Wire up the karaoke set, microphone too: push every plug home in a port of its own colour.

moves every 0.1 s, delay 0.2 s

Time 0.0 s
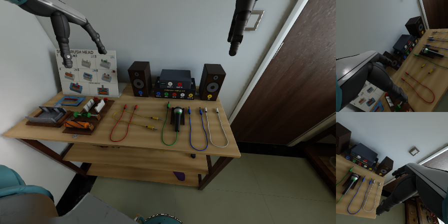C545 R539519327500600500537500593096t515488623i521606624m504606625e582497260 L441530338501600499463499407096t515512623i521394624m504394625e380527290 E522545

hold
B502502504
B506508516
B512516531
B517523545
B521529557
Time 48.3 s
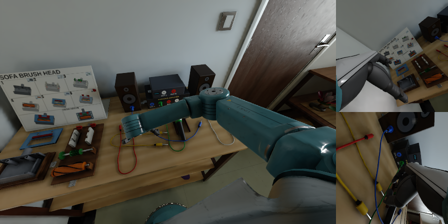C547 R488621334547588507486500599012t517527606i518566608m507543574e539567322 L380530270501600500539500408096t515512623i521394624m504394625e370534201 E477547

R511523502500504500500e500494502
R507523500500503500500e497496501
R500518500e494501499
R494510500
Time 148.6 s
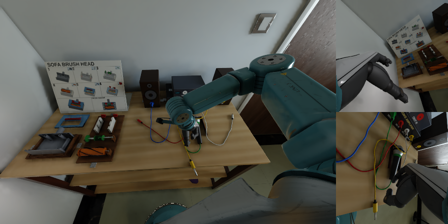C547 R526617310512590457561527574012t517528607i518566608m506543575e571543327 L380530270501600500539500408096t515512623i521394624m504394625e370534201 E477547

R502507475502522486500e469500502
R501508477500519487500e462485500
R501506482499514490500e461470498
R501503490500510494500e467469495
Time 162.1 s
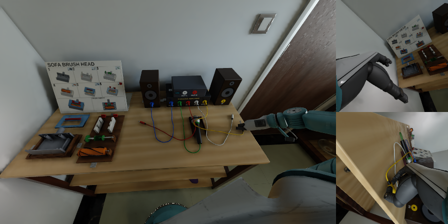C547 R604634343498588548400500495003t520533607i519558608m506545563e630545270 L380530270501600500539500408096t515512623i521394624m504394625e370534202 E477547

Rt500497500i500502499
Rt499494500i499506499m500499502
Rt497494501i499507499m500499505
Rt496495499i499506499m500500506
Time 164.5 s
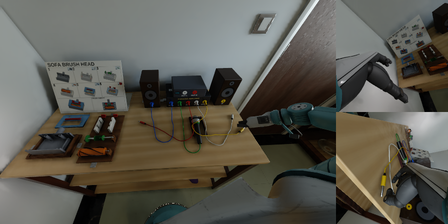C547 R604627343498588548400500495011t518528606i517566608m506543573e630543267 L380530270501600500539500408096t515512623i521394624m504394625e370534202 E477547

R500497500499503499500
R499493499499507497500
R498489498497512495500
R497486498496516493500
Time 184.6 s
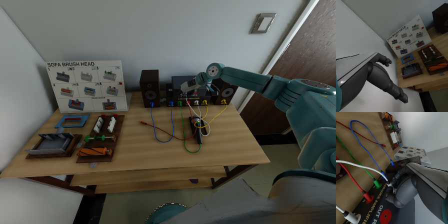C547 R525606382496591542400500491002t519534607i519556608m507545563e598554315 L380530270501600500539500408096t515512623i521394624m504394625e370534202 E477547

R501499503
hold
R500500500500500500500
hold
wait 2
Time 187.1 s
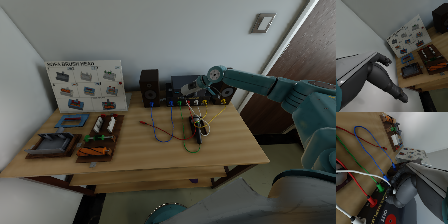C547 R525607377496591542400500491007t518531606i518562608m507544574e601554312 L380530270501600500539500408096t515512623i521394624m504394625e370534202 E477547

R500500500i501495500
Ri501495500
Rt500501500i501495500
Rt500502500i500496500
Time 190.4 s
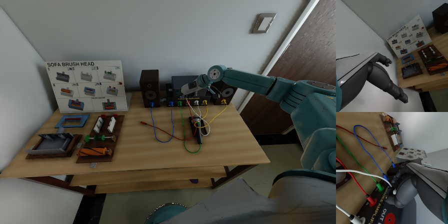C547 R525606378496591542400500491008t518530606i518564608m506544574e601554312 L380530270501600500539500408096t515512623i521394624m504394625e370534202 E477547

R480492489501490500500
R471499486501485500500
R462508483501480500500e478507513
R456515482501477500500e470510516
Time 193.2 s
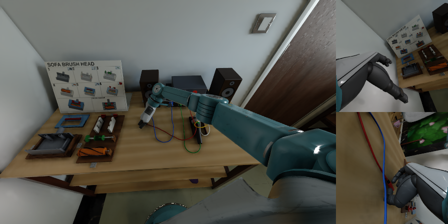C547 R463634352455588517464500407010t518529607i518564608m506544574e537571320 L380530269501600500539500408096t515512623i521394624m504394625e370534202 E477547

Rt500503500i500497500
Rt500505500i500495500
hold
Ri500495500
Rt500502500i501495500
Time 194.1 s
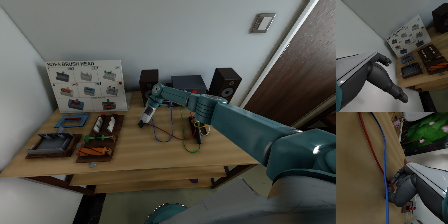C547 R463634352455588517464500407002t517534607i519558608m506544574e537571319 L380530270501600500539500408096t515512623i521394624m504394625e370534202 E477547

Rt501506497i501495497m500500497
Rt500504499i500496499m500500497
Rt500503499m500500497
Rm500500497
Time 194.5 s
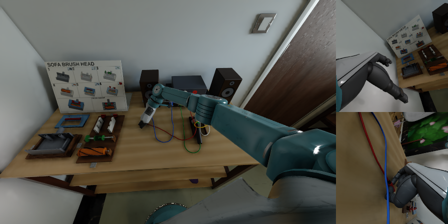C547 R463634352455588518464500407001t518534606i519557607m506544571e537572319 L380530270501600500539500408096t515512623i521394624m504394625e370534202 E477547

Rm500500497
Rm500500497
R500500500
R500497499m500500497
R500494497
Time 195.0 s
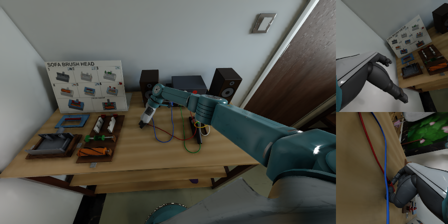C547 R463634352455588517464500407001t518534606i518557608m506544566e537572319 L380530270501600500539500408096t515512623i521394624m504394625e370534202 E477547

R498491490
R496489480m500501499e522499505
R496489467
R496490456
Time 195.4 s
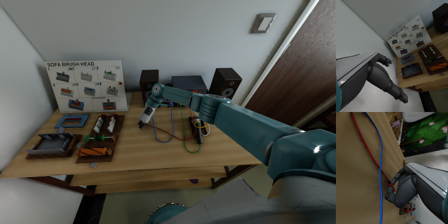C547 R462631349455588518464500407001t518534606i518557608m506544564e540572320 L380530270501600500539500408096t515512623i521394624m504394625e370534202 E477547

R498492448
R500494445
R504496445t500504498i501496498e522501500
R508496446499500500500t500505497i501495497e520499500
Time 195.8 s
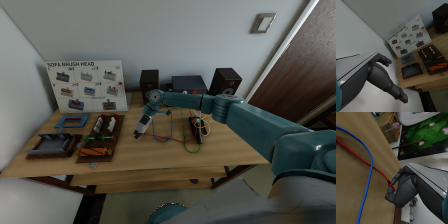C547 R461627330456588518464501407002t518534606i518557608m506545563e552573321 L380530270501600500539500408096t515512623i521394624m504394625e370534202 E477547

R513495452499502500500t500506497i501494497e522498499
R519493460499505500500t500503499i500496498m500501499
R529489474499510500500i501496498
R538485486499514500500
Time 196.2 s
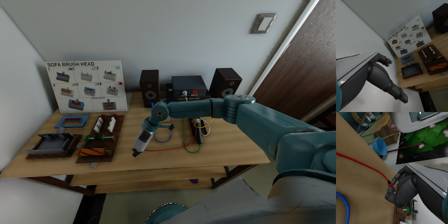C547 R465626309456588519461501408002t518534606i518557608m506545563e562573321 L380530270501600500539500408096t515512623i521394624m504394625e370534202 E477547

R545483496499517499500t501505497i501495497
R548482503499519499500t501506497i501494497
R547482511499519499500t501507497i501493496
R545483518499518500500
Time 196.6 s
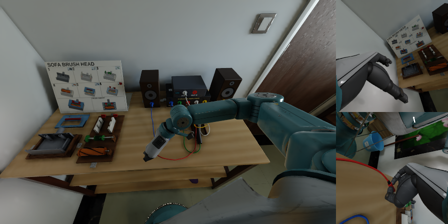C547 R483619304462588528442501419002t518534606i519557608m506546562e580569319 L380530270501600500539500408096t515512623i521394624m504394625e370534202 E477547

R542485526498518499500t501509496i502492495
R539486532499518499500
R538486535499518499500t501508496i502492496
R538487536499517499500t500505498i500494497
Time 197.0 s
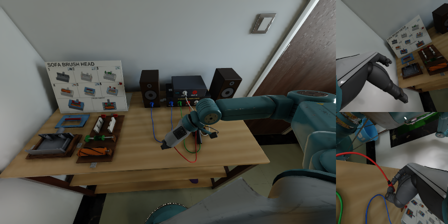C547 R502612313472589536422500438002t518534606i519557608m506546562e602560310 L380530270501600500539500408096t515512623i521394624m504394625e370534202 E477547

R538486537500517500500t500504499i500495498
R537487537500517500500
R536488538499517499500t500504498
R533490540499516499500
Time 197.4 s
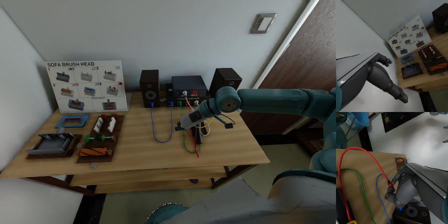C547 R519606329482589541408500460002t518534607i518557608m506546562e614551300 L380530270501600500539500408096t515512623i521394624m504394625e370534202 E477547

R528494543500513500500
R523497547500510500500
R519501550500508500500
R515503551500506500500
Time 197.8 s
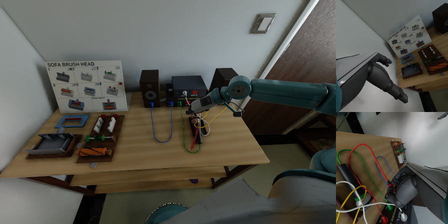C547 R533603347491590543402500480002t518534607i519557608m506546562e619546295 L380530270501600500539500408096t515512623i521394624m504394625e370534202 E477547

R512505549500505499500t500506497i501495497e485506519
R509505544500504499500i501494496e484505519
R505504535501503500500t500508497i501493496e486507515
R503505525t501508496i502492495
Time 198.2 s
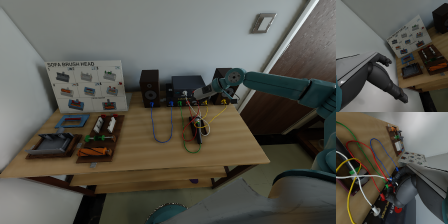C547 R539604368495590543401500489002t518534607i519557608m506546562e614548301 L380530269501600500539500408096t515512623i521394624m504394625e370534202 E477547

R501504516i502493496
R500503509t501504498i501496498
Rt500504498
R500500501
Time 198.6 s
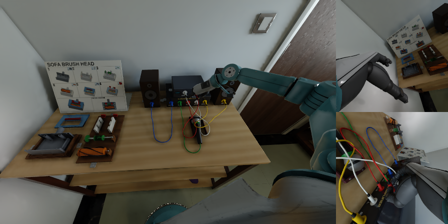C547 R540605378496590543400500491002t518534606i520557608m506546562e609551306 L380530269501600500539500408096t515512623i521394624m504394625e370534202 E477547

hold
hold
R500500502
R500500504
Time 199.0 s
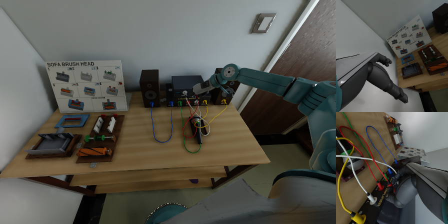C547 R540606378496590543400500491002t518534606i519557608m506546562e608551307 L380530269501600500539500408096t515512623i521394624m504394625e370534202 E477547

R500500505
R500500505
R500500504
R500500504
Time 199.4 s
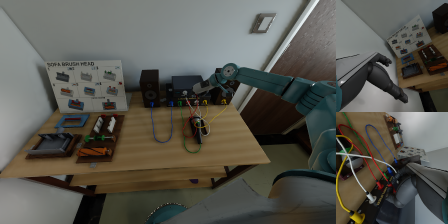C547 R540606380496590543400500491002t518534606i519557608m506546562e607552307 L380530269501600500539500408096t515512623i521394624m504394625e370534202 E477547

R500499504
R499499504
hold
hold
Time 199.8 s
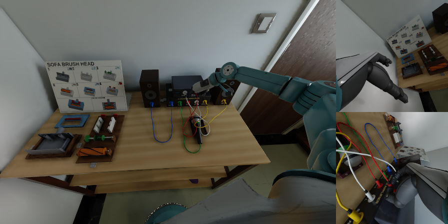C547 R540605382496590543400500491002t518534606i519557608m506546562e606552308 L380530269501600500539500408096t515512623i521394624m504394625e370534202 E477547

Rt500505498i500494497
Rt501506497i501494496
Rt501509496i502492495m500499501
R501500503t501512494i502489493
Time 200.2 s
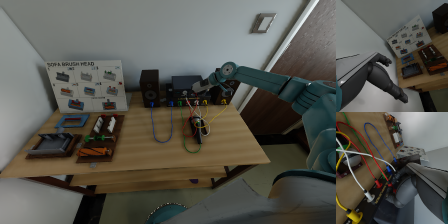C547 R540605382496590543400500491002t518534607i518557608m506546562e606552309 L380530269501600500539500408096t515512623i521394624m504394625e370534202 E477547

R500500504t500508497i501492496
R500500506t500509496i501491495
R500500506t500511494i502490494
Rt500512494i502488493
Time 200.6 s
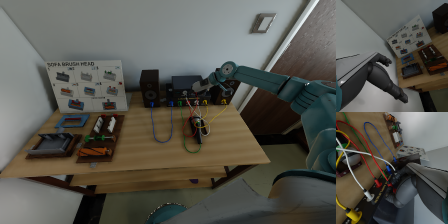C547 R540605383496590543400500491002t519534607i518557608m506545563e605553309 L380530269501600500539500408096t515512623i521394624m504394625e370534202 E477547

R500500503t500514493i503487492
Rt500516491i502486490
Rt500517490i499485490m500500499
hold
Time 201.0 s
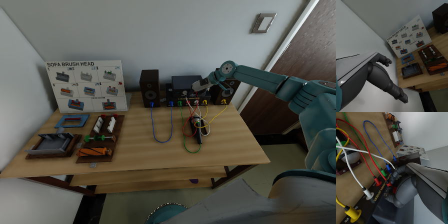C547 R540606384496590543400500491001t519534607i521556608m506545563e604553310 L380530269501600500539500408096t515512623i521394624m504394625e370534202 E477547

hold
hold
hold
R500500500
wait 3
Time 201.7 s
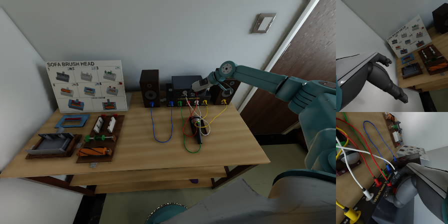C547 R540605384496590543400500491001t519534607i519556608m506545562e604553310 L380530269501600500539500408096t515512623i521394624m504394625e370534202 E477547

Rt500512493i502489493
Rt500503499i501497499
Rt500499500i500501500
Rt500498500i500502500
Rt500497500i500503500
Rt500497500i499503500
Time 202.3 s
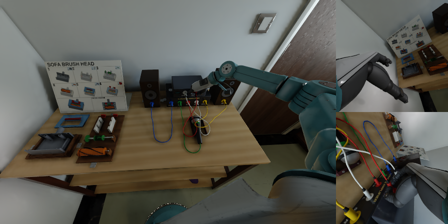C547 R540605384496590543400500491002t520534607i519556608m506545562e605553310 L380530269501600500539500408096t515512623i521394624m504394625e370534202 E477547

Ri499504500m500500501
Rt499500500m500499506
R500501498
R501501493t498501499m500500506
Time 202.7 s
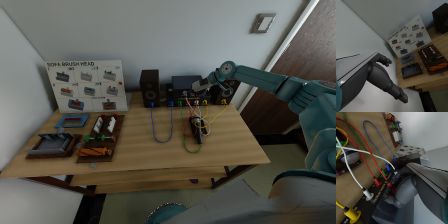C547 R540605384496590543400500491007t519531607i518560608m506545562e605553310 L380530269501600500539500408096t515512623i521394624m504394625e370534202 E477547

R502502488m500500506
R500502486m500500505
R499502487m500499503
R499501492m500500502
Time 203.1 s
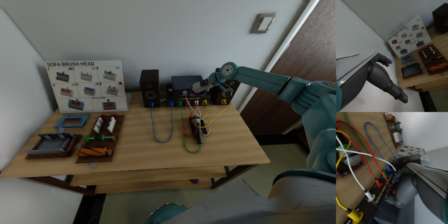C547 R540606381496590543400500491007t518532607i518562608m506544570e606552308 L380530269501600500539500408096t515512623i521394624m504394625e370534202 E477547

hold
hold
Rt500504500i501495500
Rt500505500i501494500
hold
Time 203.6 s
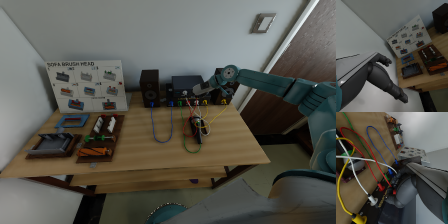C547 R540606378496590543400500491006t518532606i518562608m506543574e608552306 L380530269501600500539500408096t515512623i521394624m504394625e370534202 E477547

Ri500494499
Ri500494499
Rt500501500
Rt501502498i501496498
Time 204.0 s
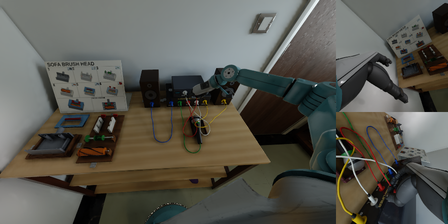C547 R540606378496590543400500491000t518536606i519556608m506543574e608552306 L380530269501600500539500408096t515512623i521394624m504394625e370534202 E477547

Rt501508495i502491494m500500497
Rt502514492i503487491
Rm500500497
Rt501511495i502490494m500500497
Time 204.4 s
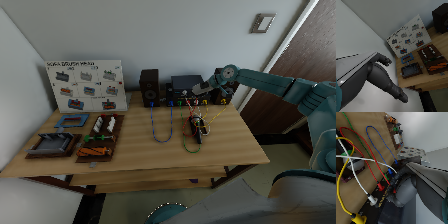C547 R540606378496590543400500491000t518536606i519553608m506543573e608552306 L380530269501600500539500408096t515512623i521394624m504394625e370534202 E477547

R500499503t500506497i501493496m500500497
R500499506m500500497
R500498508t501507496i502492495m500500497
R501498509t501509495i502490494m500500497
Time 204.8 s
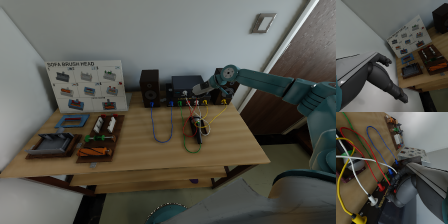C547 R540607378496590543400500491000t518537606i519552608m506543569e608552307 L380530269501600500539500408096t515512623i521394624m504394625e370534202 E477547

R501498510t501511494i503489493m500500497
R500498510t501513493i502488492m500500497
R500497512t501514493i503486492m500501498
R500497513t501515492i503486491
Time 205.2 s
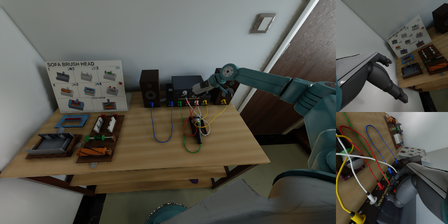C547 R540606380496590543400500490000t519537605i519552607m507544565e607553308 L380530269501600500539500408096t515512623i521394624m504394625e370534202 E477547

Rm500501499
hold
Rt499514493
hold
R500497509
R500498504
R501499499
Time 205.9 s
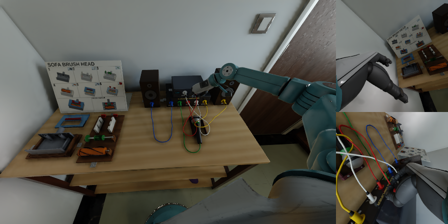C547 R540606381496590542400500490000t521538604i519552608m507545563e606553309 L380530269501600500539500408096t515512623i521394624m504394625e370534203 E477547

R500500499t499508496i502492494m500499503
Rt498500500i500502498m500499506
Rt498495502i499508500m500500507
Rt498494502i499508500m500500505
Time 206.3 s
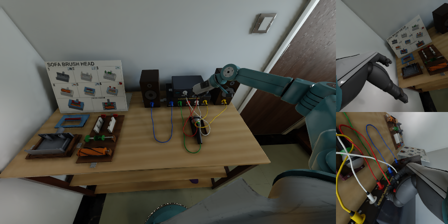C547 R540606380496590544400500491000t520538605i519553608m507544563e608552307 L380530269501600500539500408096t515512623i521394624m504394625e370534202 E477547

Rt498495502i499507501
R500500500i500503500m500500502
Rt499500500i500501500m500500502
R500499500t500501500i500499500m500500504
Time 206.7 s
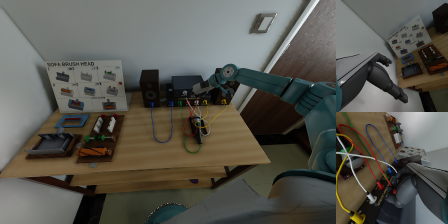C547 R540606380496590543400500491005t518533607i518561608m507544570e607553307 L380530269501600500539500408096t515512623i521394624m504394625e370534202 E477547

R500496499
R500491496
R500486491
R500485484
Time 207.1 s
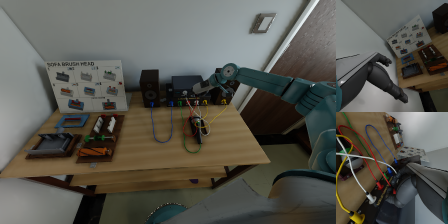C547 R540605379496590543400500491005t517533607i518561608m507544574e607552307 L380530269501600500539500408096t515512623i521394624m504394625e370534202 E477547

R499486472
R499489461
R498494452
R498499447499499499500
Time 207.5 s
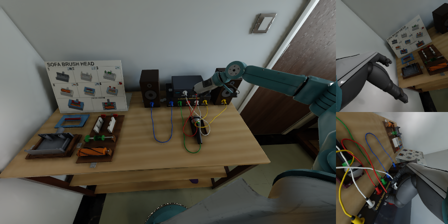C547 R540599370496590544400500491004t517533607i518561608m507544574e612549303 L380530269501600500539500408096t515512623i521394624m504394625e370534202 E477547

R498501445
R497500446
R497500451
R498500460
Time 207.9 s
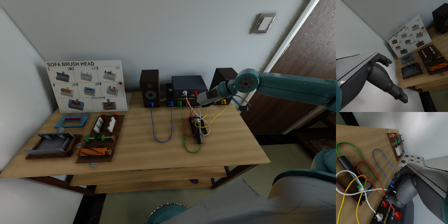C547 R539598348497590544400501491004t517533607i518561608m507544574e621543292 L380530269501600500539500408096t515512623i521394624m504394625e370534202 E477547

R499500472
R499500483
hold
R500501498499500500500
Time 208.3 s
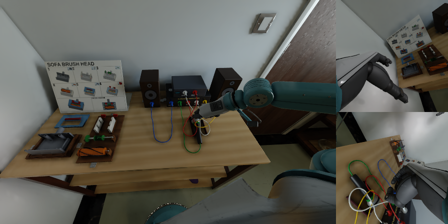C547 R538598332497590544400501490004t517533607i518561608m507544574e625539284 L380530269501600500539500408096t515512623i521394624m504394625e370534202 E477547

R500500500
hold
hold
hold
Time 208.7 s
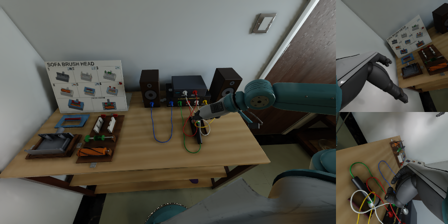C547 R538598331496590543400501490004t517533607i518561608m507544574e625538283 L380530269501600500539500408096t515512623i521394624m504394625e370534202 E477547

hold
hold
hold
hold
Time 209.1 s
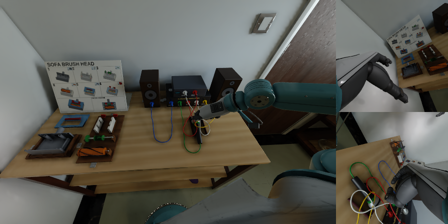C547 R538598331496590543400501490004t517533607i518561608m507544574e625538283 L380530269501600500539500408096t515512623i521394624m504394625e370534202 E477547

hold
hold
hold
hold
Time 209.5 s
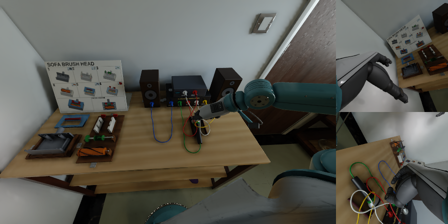C547 R538598331496590543400501490004t517533607i518561608m507544574e625538283 L380530269501600500539500408096t515512623i521394624m504394625e370534202 E477547

done
